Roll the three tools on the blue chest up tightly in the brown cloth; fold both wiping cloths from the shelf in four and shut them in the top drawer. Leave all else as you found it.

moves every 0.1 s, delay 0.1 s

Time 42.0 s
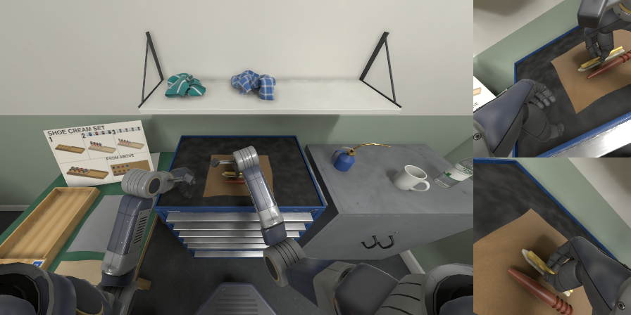C546 R502642363500600500490500600009t515533624i520558625m504556625r487553621l472554609e534627274 L456634337520598500500500400046t515484624i521423625m504423626r488422622l472421609e425632252 E500546

hold
hold
hold
R502499499 L501500500
Rt498517494i500491497r500499500
hold
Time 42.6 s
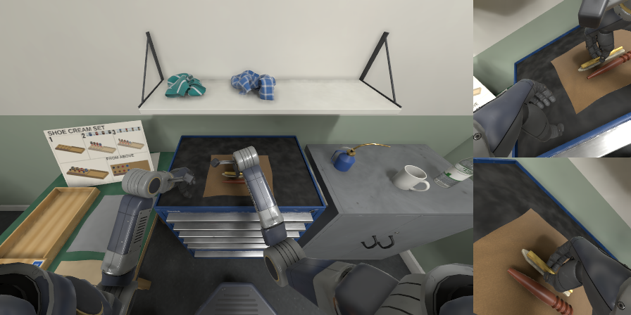C546 R503642364500600500490500599009t515533624i520558625m504556625r487553621l472554609e534627274 L456634337520598500500500400046t515484624i521423625m504423626r488422622l472421609e425632253 E500546

hold
hold
R501500499t499509497i500495498m501496498r500499500
Rt501500500i500499500m500499500r501500500
Rt500499500i500502500m500502500r500502500l500502500
Rt500498500i500503500m500503500r500503500l500503500
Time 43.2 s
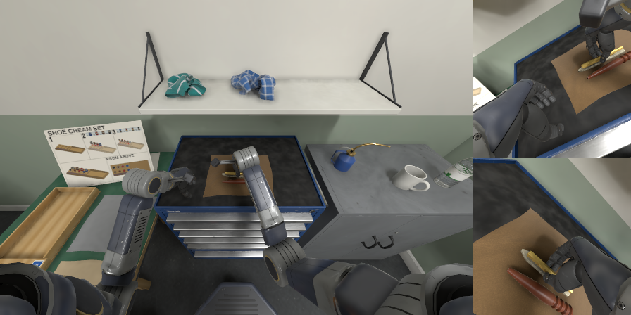C546 R503642364500600500490500600012t516531624i520559625m504556625r488553622l472554609e534627274 L456634337520598500500500400046t515484624i521423625m504423626r488422622l472421609e425632253 E500546

Rt499497500i500504500m500504500r500504500l500505500
Rt499495500i500505500m500508500r500508500l500507500
Rt499497500r500508500l499511500
Rt500499500i501503500r500508500l500508500
Rt500501500i501501500l501506500
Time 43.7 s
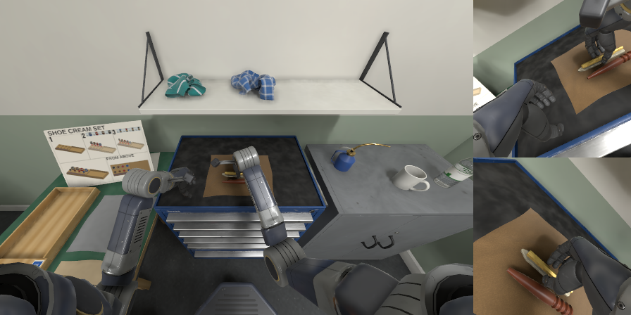C546 R503642364500600500490500600023t515527624i520565625m504565625r488563622l472566609e534627274 L456634337520598500500500400046t515484624i521423625m504423626r488422622l472421609e425632253 E500546

Rl501502500
hold
hold
R501485498t500496500i500505500m500505500r500505500l500505500 Lt500495500i500504500m500505500r500505500l500504500
R503472497501501500500
R513477491503503500500i500504500 Lt500495500i500504500m500505500r500505500l500504500
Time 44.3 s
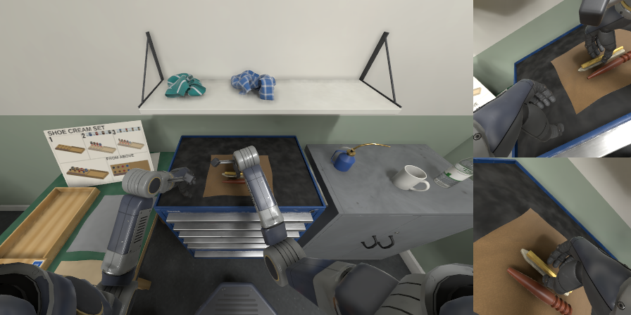C546 R503638363500600501490499600027t515526624i521568625m504568625r488568622l473570609e533625276 L456634337520598500500500400042t515482624i521425625m504425626r488424622l472423609e425632253 E500546

R524488483505504500500i500501500m500501500 Lt500496500i500504500m500504500r500504500l500504500
R529494480505504501500 Lt500498500i500501500m500501500
R530497479504504501500 L504499499t500493499i500503500m500502499
R529499479503504500500 L517500503502500504500t500499500i500501500m500501500
R527500479502503500500 L531501507504499508500t500494499i500503500m500503500e497496517
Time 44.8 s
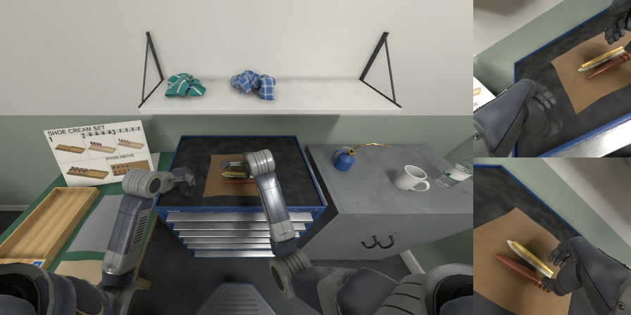C546 R516633355499600509498491600031t515524624i521570625m504570625r488571622l473572609e541632265 L458634337520598501500501400030t515475624i521429625m504430625r488429622l472427609e425632254 E500546

R525505478501502500500 L537503508505499510500t500499500i500501500m500501500e498495520
R523511476 L536506506505499510500t500502500m500499500e503496520
R520515476 L532511503505500509500m500499500e507499514
R517516478 L527514500504500507500m500499500e508501507
R510510487 L516509498503500504500e505501503
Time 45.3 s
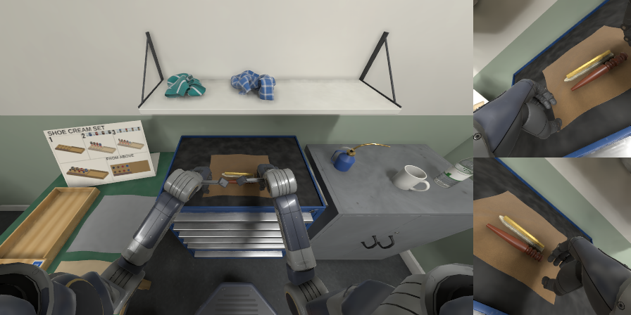C546 R528638342500599511500489599031t515524624i521570625m504570625r488571622l473572609e549636249 L475638341502600509500509400030t515476624i521431625m504430625r488429622l472428609e427631263 E500546

L505503499501500501500e501500501
R499500499
hold
hold
hold
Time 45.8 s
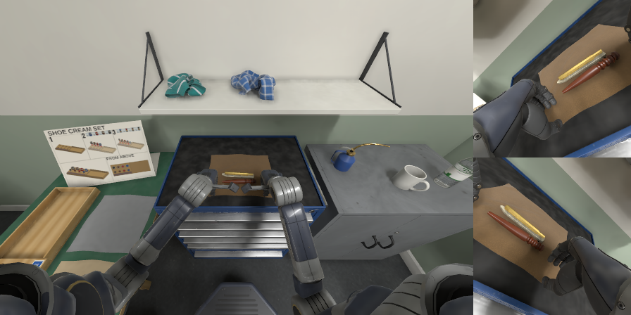C546 R530640340500599510500490599031t515524624i521570625m504570625r488571622l473572609e550637248 L478640341500599510500510401031t515476624i521431625m504430625r488429622l472428609e428631263 E500546

hold
R499499499
hold
hold
hold
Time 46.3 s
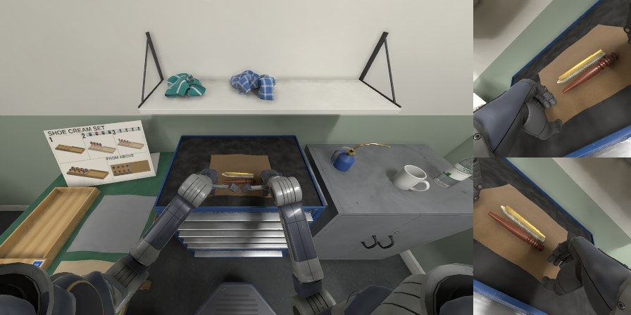C546 R530640340500599510500490599031t515524624i521570625m504570625r488571622l473572609e550637248 L478640341500599511500511401031t515476624i521431625m504430625r488429622l472428609e428631263 E500546

R502502499 L498502499
R504505499 L496505499
R504507499 L497506499
R502507499 L498507499
R501508499 L499508499
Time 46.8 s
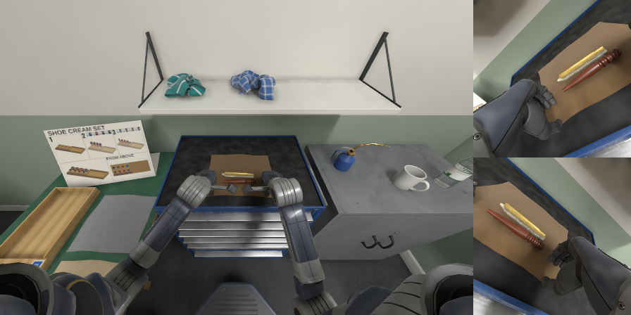C546 R531642341500599510500490599031t515524624i521570625m504570625r488571622l473572609e551637247 L476642341500599511500511401031t515476624i521431625m504430625r488429622l472428609e428632260 E500546

R501507499 L500507499
R500504499 L500504499
hold
Lt500501501
Rt500499500
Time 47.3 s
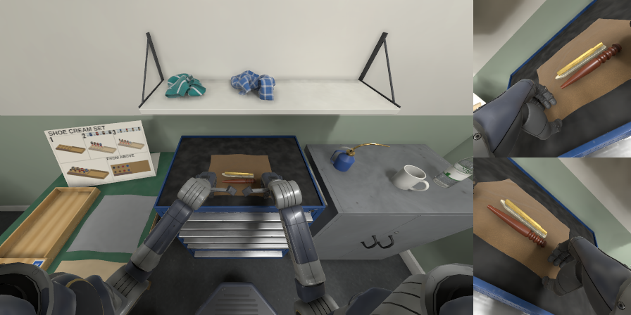C546 R531644341500599511500489599030t515525624i521570625m504570625r488571622l473572609e551637246 L476645342500599511500511401030t515475624i521431625m504430625r488429622l472428609e429632259 E500546

Rt500503500i500496500m500496500r500495500l500496500 Lt500498501i500503500m500504500r500505500l500504500
R500502501t500504500i500495500m500495500l500495500 L500502501t500496500i500504500m500505500r500506500l500505500
R501502502i500495500r500495500l500495500 L500502502t500495500m500505500r500506500l500505500
R501502503t500505500i500495500m500495500r500494500l500495500 Lt500494500i500504500m500505500r500506500l500506500
R500502503t500505500i500495500m500495500r500495500l500495500 L501502503i500504500m500505500r500506500l500506500
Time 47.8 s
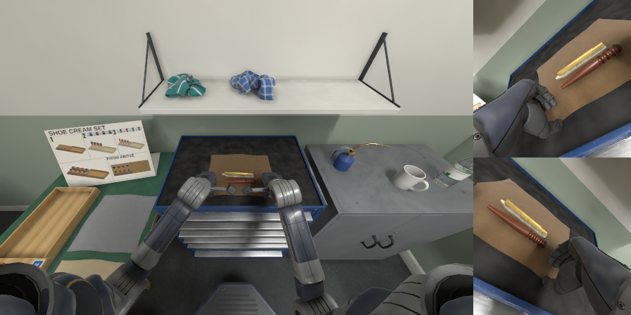C546 R531644342500599510500490599024t515526624i521565625m504565625r488565622l472567609e551637247 L476644342500599510500510401024t515474625i521434625m504435625r488435622l472433609e428632260 E500546

R500502502i500495500m500495500r500494500l500495500 L501502503t500495500i500504500m500505500r500506500l501506500
R501502502t501505500i500495500m500495500r500494500l500495500 L500502503t500494499i500504500m500505500r500506500l501506500
R501502503t501505500i500495500m500495500r500494500l500495500 Lt500493499i500504500m500505500r500506500l500506500
Rt500506500i500495500m500495500r500494500l500495500 L500502503i500504500m500505500r500506500l500506500
R501502502t500506500i500494500m500495500r500494500l500495500 L500501503t500496500i500504500m500505500r500506499l500506500
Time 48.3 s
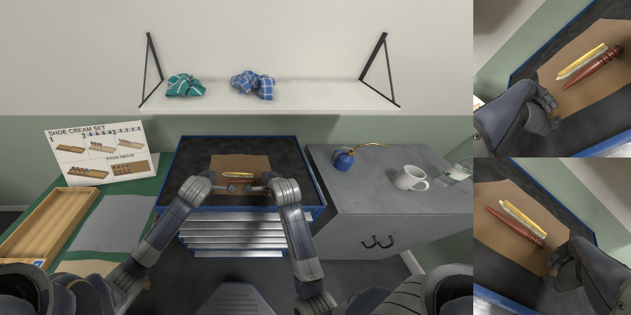C546 R531644343499599510500490599011t515531625i521557626m504557625r488556622l472559609e550637248 L476645344500599510500510401010t515467624i521441625m504443625r488445622l472442610e428632261 E500546

R501502502t500507500i500494500m500495500r500494500l500495500 L500501502t500496500i500505500m500505500r500506499l500506500
Rt500507499i500494499m500495500r500494500l500494500 Lt500496500i500505500m500505500r500505500l500506500
Rt500507500i500494499m500495500l500494500 Lt500495500i500505500m500505500
Rt500507500m500495500l501495500 Lt500495500i500505500m500505500
Rt500506500i500497499m500496500 Lt500495500i500505500
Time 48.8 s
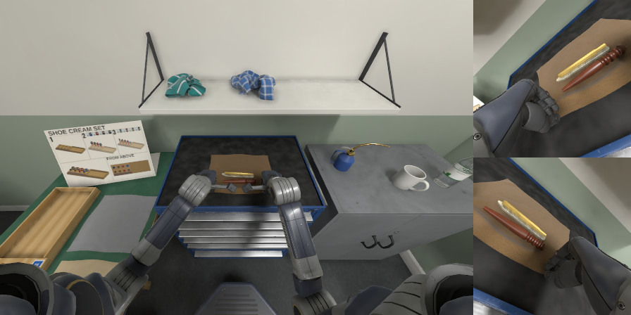C546 R531644343499599510500490599000t515538625i521550625m504550625r487548622l472551609e550637248 L476645344500599510500510401000t515462625i521447626m504451626r488452622l472451610e428631261 E500546

Rt500508499 Lt500494500i500505499
Rt501510497i499496499m501498499 Lt500494500
Rt502520492i499490496m501495497 Lt500493499i500503499
Rt503529486i498484493m501492496 Lt501492498i499504499m500503499
Rt504530485i498483492m501492495 Lt502481492i499510496m500505497
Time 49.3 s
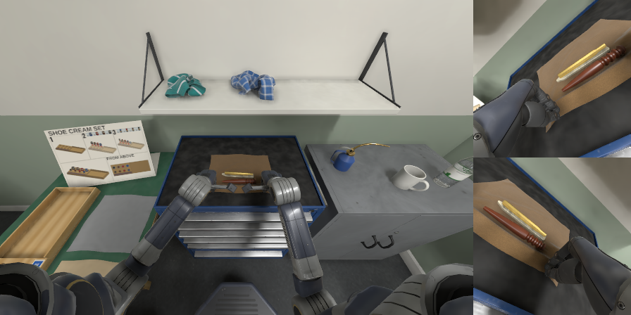C546 R531645343499599510500490599000t514542625i522549625m504547625r488547622l473549609e550637248 L476644344500599511500511401000t515460626i521450626m504452626r488453622l472451610e428631261 E500546

Lt503472486i498515493m501508495
Lt504469485i498517492m501508495
R500500499m499492496
Lt505473487
hold
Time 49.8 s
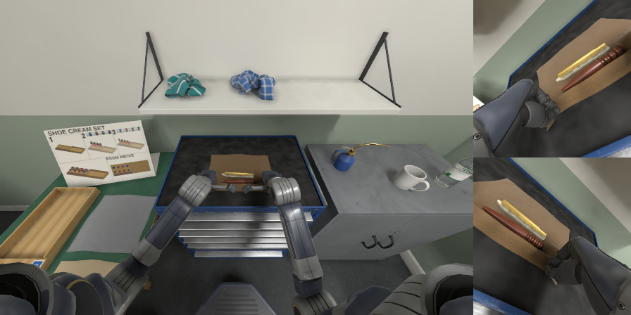C546 R531645343500599510500490599000t515545624i520551626m505547625r488547622l473549609e550637248 L476645344500599510500510401000t513454623i521450626m503455625r488453622l472451610e428632261 E500546

hold
R501495501 L500494500
R501490504 L500489501
R500488506 L500488503
R500489506 L500489505
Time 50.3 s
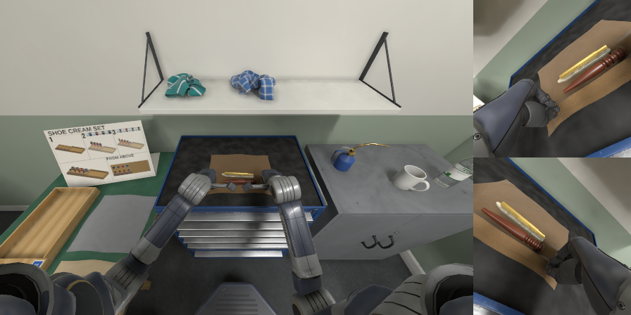C546 R531642345500599510500490599000t514545624i520551626m504547625r488547622l473549609e549636251 L476642345500599511500511401000t514454623i521449626m503455625r488453622l472451610e427630264 E500546

R500489506 L501490506
R500491506 L500491507499500500500
R500493507498500500500 L500494507497500500500t501503501i500501500m501495501r500496500l500496500
R500495507496500500500t501498501i501499500m500504500r500504499l500504500 L500495507496500500500
R500496507496500500500t501498500i501500500 L500496506496500500500
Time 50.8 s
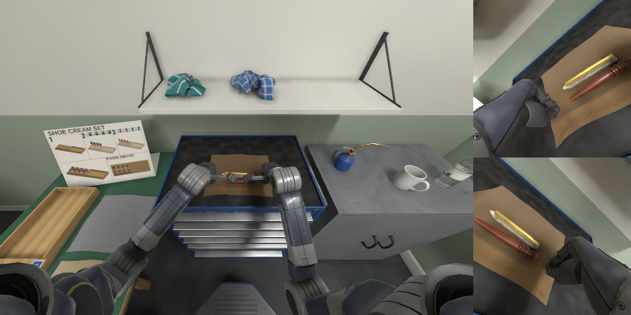C546 R531637349500600508500492600000t514545624i520551626m504547625r488547622l473549609e545635259 L476638349500600507500507400000t514455624i522448626m503453625r488451622l472449610e425626273 E500546

R501497506496500500500r500503500 L501497506496500500500t501497499i499504499m500499500
R501497505496500500500t500502499i500498499 L500497505496500500500t501497499
R500497504496500500500 L500498504497500500500t500499499i500502499m501500500
R500498502m500499500 L500498502m501500500
R500499500 L501499500
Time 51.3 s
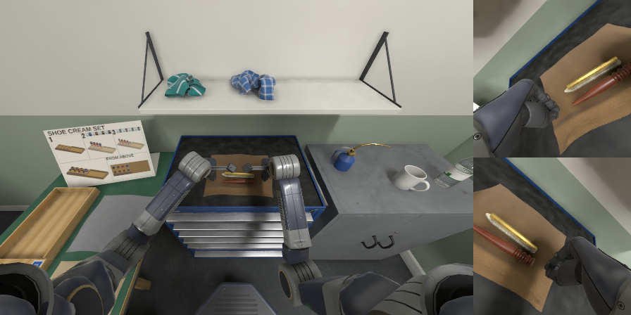C546 R531636352500600500500500600000t514541625i521550625m504551625r488551622l473553609e543632265 L476636352500600500500500400000t514458624i521449626m504450625r488449622l472447610e425623278 E500546

L501499499500500500500
Rt501503499
hold
L500500499i500499500
hold
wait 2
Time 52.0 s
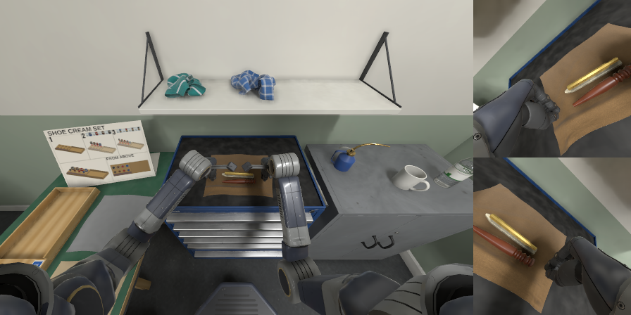C546 R531636352500600500500500600000t513541625i521549625m504550625r488551622l473553609e543632265 L476636352500600500500500400000t514459624i521451625m504450625r488449622l472447610e425623279 E500546

Ri501502501 Li500498500
hold
hold
Li501498500
Rt500503499
Ri500499499 Lt500498499
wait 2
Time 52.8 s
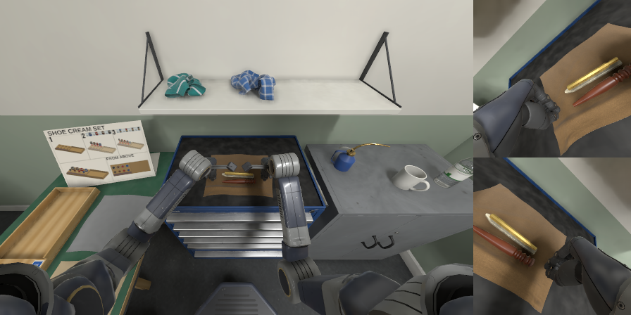C546 R531636352500600500500500600000t514542624i522550626m504550625r488551622l473553609e543632265 L476636352500600500500500400000t514459624i522451625m504450625r488449622l472447610e425623279 E500546

Rt501502499 Lt500497499
hold
Rt501503499
Rt501504499
hold
hold
hold
hold
Ri500502500
hold
Rt500503499
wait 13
R500500494i501503501 L500500494i501498500
R500501490501500500500t500500499i501508502m500503500r500503500l499503500 L500500490501500500500t500501499i501495501m500497500r499498500l500498500e497503494
R500501488t500492500i502512502m500510500r500508500l499509500 L500501489502500500500t500509500i501486502m499489501r499492500l499491500
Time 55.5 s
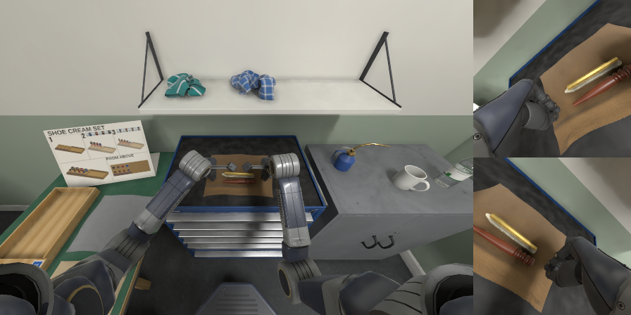C546 R531636350500600501500499600000t513541624i522550626m504550625r488551622l473553609e544633263 L476636350500600500500500400000t514459624i522451625m504450625r488449622l472447610e425624277 E500546

R501501488502500500500t500484500i500516500m500514500r500513500l499512500 L500502489t500517500i501480502m500484501r500487500l500486500
R501502489t501484500i500517500r500515500l500511500 L501503489501500500500t500517500m500488499r500484500
R500503490501500500500i499511499m500510500r500511500l500508500 L500503490502500500500t500511500i499489499m500490499l500492500
R500504490501500500500i499507499l501507500 L500504491t500504500i499495498m500495500r500494500l501494500
R500505490502500500500t500499500i499502499m500504500 L500505491501500500500t501500500
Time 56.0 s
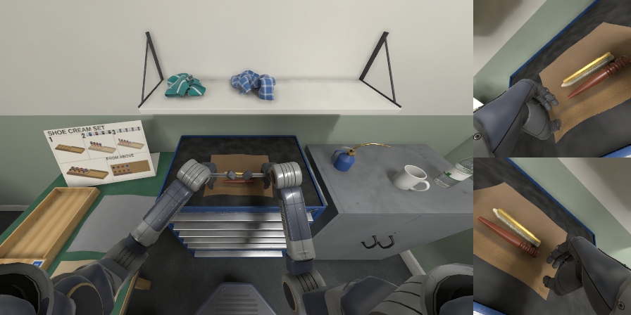C546 R531638345500600503500497600028t514525624i522568626m504566625r488568622l472567609e546635257 L476638345500600504500504400029t514477624i523431627m504433625r487431622l472432610e425627271 E500546

R500506491 L500506492i499500499
R500507492 L501506492501500500500
R500508493t501501501i500499500 L501507493
R500508495 L500508495
R500509497 L500509497t501499501i500501500
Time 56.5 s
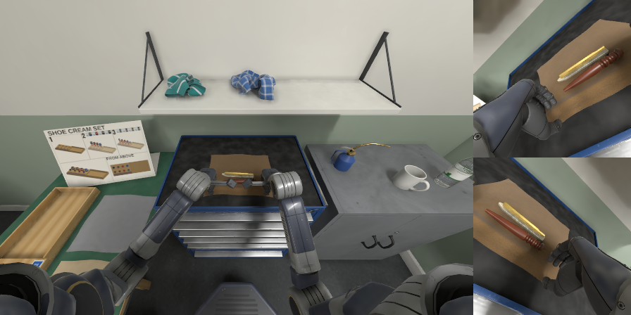C546 R531642341500600505500495600030t515524624i521569625m504568625r487569622l473571609e549636251 L476642342500600505500505400030t514476624i521431626m504431626r487431622l473429610e427630264 E500546

R500509498 L500509499
R501505499
R501502499 L500501499
hold
hold
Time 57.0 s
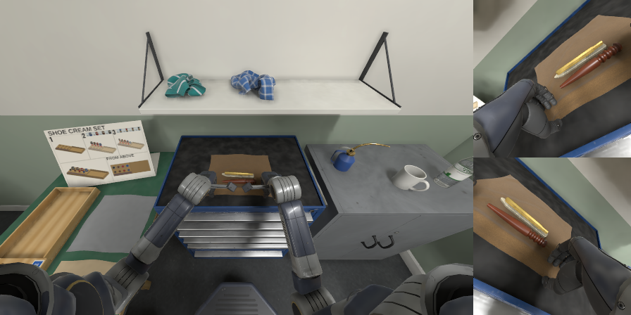C546 R531644341500600505500495600028t515525625i521568625m504568625r487569622l473571609e549637250 L476645342500600505500505400028t515475625i521432626m504431626r487431622l473429610e428631263 E500546

R500501501t500506500i500495500m500495500r500495500l500495500 L500501501t500494500i500506500m500506500r500506500l500504500
R500501502 L500501502
R501502503i500494500m500495500r500495500l500495500 L500502503i500507500m500506500r500506500l500505500
R501502503t500506498i500497499m500499499r500494500l500494500 L500502503t500498499i500502499m500501499r500505500l500507499
R500502503t501517495i499492498m500496499r500494500l500494500 L500502503t501487497i499507498m500503499r500507500l500509499
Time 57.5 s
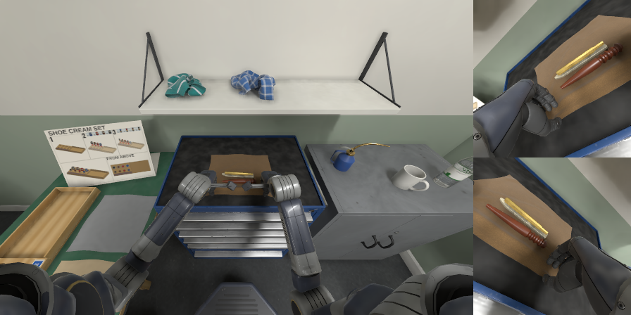C546 R531644342500600505500495600018t515529625i521562625m504563625r487563622l472565609e549636251 L476644343500600505500505400019t515472625i521439626m504438625r487438622l473435610e427631264 E500546

R500502503t502526491i499488496m500493498r500495500l500495500 L500502504t502477493i499511496m500506498r500506500
R501501502501500500500t503524491i499488496m500493498 Lt503472489i499514495m500508497l500504500
Rt502514494i500492497m500495498r500498500l500498500 Lt502482493i500509497m500506498r500502500
Rt501505498i500494498m500498499r500497500l500497500 Lt501492497i500506498m500502499r500502500l500502500
R500499498t500499501i500496500m500500501 Lt500500501i500504499m500500501
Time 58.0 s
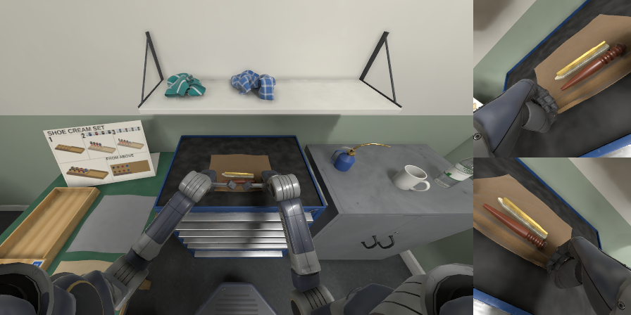C546 R531645343500600505500495600000t516549619i521556624m504556623r487557622l472559610e549636250 L476645344500600505500505400000t516452619i521445624m504444623r487444622l473442609e427630264 E500546

Rt500496502i500498500m500501501r500498500 Lt500504502i500503499r500503500l500502500
Rt500495503i500498500r500498500l500498500 Lt500506503i500502500m500499501l500502500
Rt500495502i500499500m500500501r500498500 Lt500506503i500501501m500499501
Rt500495502i500500501m500500501 Lt500506503i500500501r500501500
Rl500499500 Lt500505502r500502500l500501500
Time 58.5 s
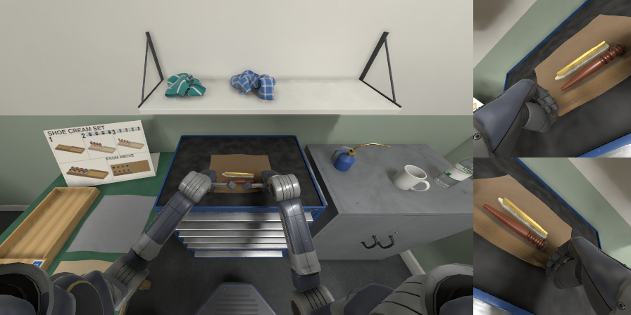C546 R531645343500600505500495600000t515542622i521555625m504557625r487554622l472556610e549636250 L476645344500600505500505400000t515458622i521446625m504443624r487447622l472445609e427630264 E500546

Rt500497501i500501500r500499500l500499500 Ll500502500
Rt500498501l500498500 Lt500504501
Rr500499500 Lm500501500
Rt501508498i500496499m500497499 Lt501494498i499505498m500503499
Rt502519492i499490496m500494498 Lt502483493i499511496m500506498
Rt504529485i499484493m501492496 Lt504472486i499516493m500508497
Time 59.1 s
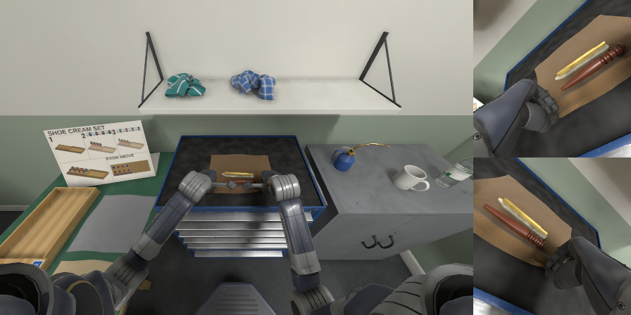C546 R531645343500600505500495600000t516543623i521554624m504556624r487553622l472554610e549636250 L476645344500600505500505400000t515458622i521447624m504445624r487449622l472447609e427630264 E500546

Rt504525486i499485493m501493497r500499500 Lr500501500
Li498516493m501506498l500501500
Li497517492r500502500l500502500
Rr500499500l500499500 Lm501506497
Ri499483493m500493497 Lt506479488
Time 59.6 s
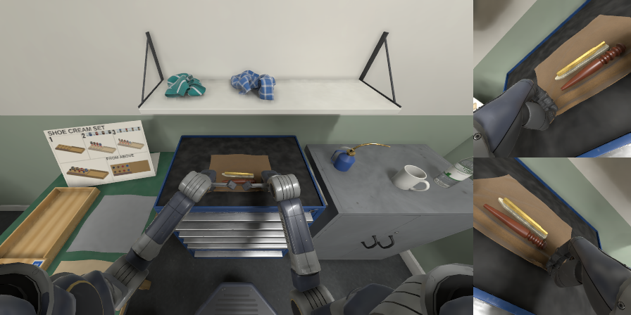C546 R531645343500600505500495600000t515549620i521554624m505554624r487552622l472554610e549636250 L476645344500600505500505400000t514451620i519446625m504448624r487450622l472448609e427630264 E500546

Li499519492m500507497l500501500
Li497518492r500501500
Rt505522488r500499500l500499500
Lt505479488l500501500
Ri502481492 Lt505479488m501507497r500501500
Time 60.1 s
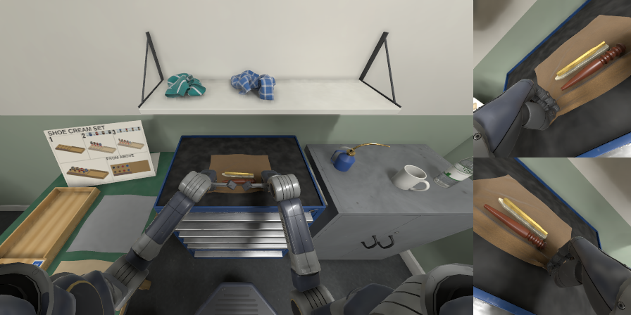C546 R531645343500600505500495600000t514549620i518555625m504553624r487551622l472552610e549636250 L476645344500600505500505400000t515450620i524450625m504449624r487452622l472450609e427630264 E500546

hold
Rm500493497
R500498500r500499500 L501497500
R500495501t505523487 L501495501t504480489
Rl500499500 L500496501
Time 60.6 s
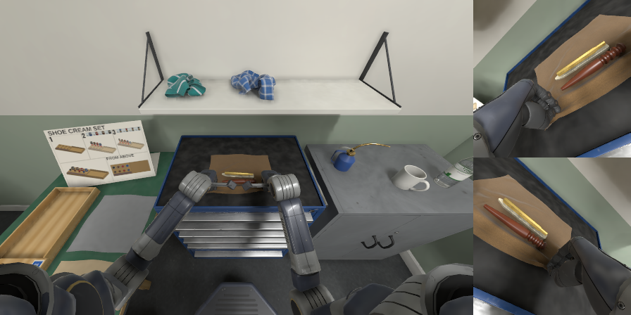C546 R531644343500600505500495600000t513548621i517555625m503552624r487550622l472552610e549636251 L476644344500600505500505400000t515449619i524451624m504448624r487452622l472450609e427630265 E500546

Ll500501500
hold
Lt504483490i495512494r500497499l500497500
L500499499t503488493i496510496m500506497
L499497500498500500500t502496496i499504498m500501498r500493500l499494501
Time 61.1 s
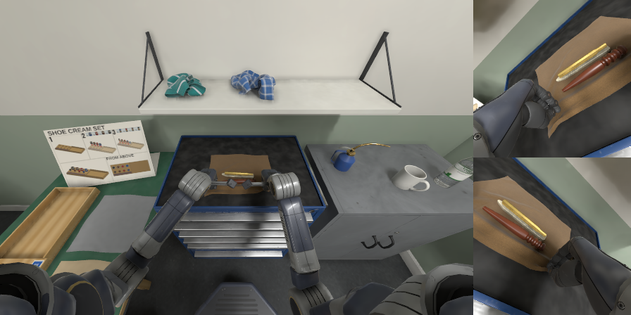C546 R531644343500600505500495600000t513549620i517555625m503552624r487549622l472551610e548636251 L476644344500600505500505400000t513449620i521450624m504448625r487451621l472450609e427630265 E500546

L499493501495500500500t502513502i502490502m500491501r500489501l499489501
L500494500496500500500t500526503i501482502m500488501r500486501l500486501
Lt499528504i501483502m499484502r501490499l501485500
Li500487501m500489501r500491499
Lt500507501i499494500r500493500l501494499
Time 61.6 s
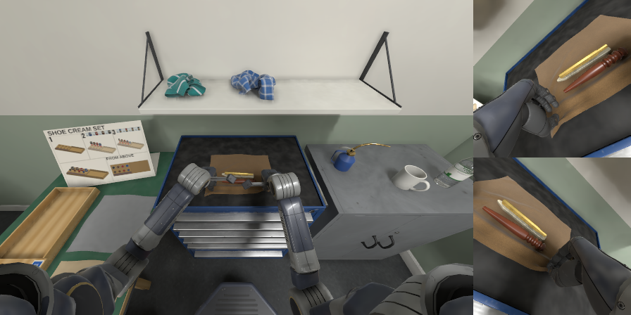C546 R531644343500600505500495600000t513549620i517555625m503552624r487549622l472551609e548636251 L476642344500600500500500400024t513473623i523434627m503434625r488436621l472432610e426628269 E500546

L500499499
Lt501500501i499500499
hold
Lt502499501i499501499m500500499
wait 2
L500501499
